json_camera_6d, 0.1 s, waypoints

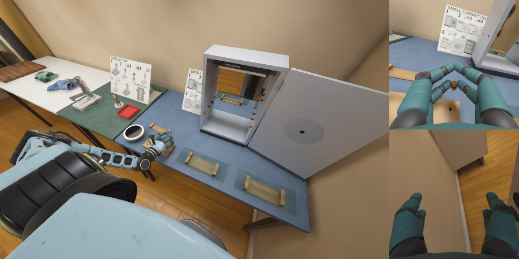R 144 796 454, -25 93 -27, -77 -3 63, 112, tips 19 -66 131, 19 66 131, -19 66 131, -19 -66 131. L -147 33 740, 43 -57 70, 89 16 -42, 0, tips 19 7 130, 19 -6 130, -19 -12 131, -19 13 131. Base. Camera 1479, 0 -65 -76
{"right": {"position": [0.144, 0.796, 0.454], "rotation": [-0.580, -0.368, -0.727, -0.774, -0.028, 0.632], "gripper": 0.112, "thumb": [0.019, -0.066, 0.131], "index": [0.019, 0.066, 0.131], "middle": [-0.019, 0.066, 0.131], "ring": [-0.019, -0.066, 0.131]}, "left": {"position": [-0.147, 0.033, 0.740], "rotation": [-0.129, -0.808, -0.574, 0.893, 0.156, -0.421], "gripper": 0.000, "thumb": [0.019, 0.007, 0.130], "index": [0.019, -0.006, 0.130], "middle": [-0.019, -0.012, 0.131], "ring": [-0.019, 0.013, 0.131]}, "base": [0.000, 0.000, 0.000]}

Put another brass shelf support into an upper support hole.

{"right": {"position": [0.145, 0.796, 0.454], "rotation": [-0.580, -0.369, -0.726, -0.774, -0.027, 0.632], "gripper": 0.112, "thumb": [0.019, -0.066, 0.131], "index": [0.019, 0.066, 0.131], "middle": [-0.019, 0.066, 0.131], "ring": [-0.019, -0.066, 0.131]}, "left": {"position": [-0.119, 0.024, 0.734], "rotation": [-0.256, -0.822, -0.509, 0.855, 0.053, -0.516], "gripper": 0.000, "thumb": [0.019, 0.006, 0.129], "index": [0.019, -0.003, 0.129], "middle": [-0.019, -0.007, 0.129], "ring": [-0.019, 0.008, 0.129]}, "base": [0.000, 0.000, 0.000]}
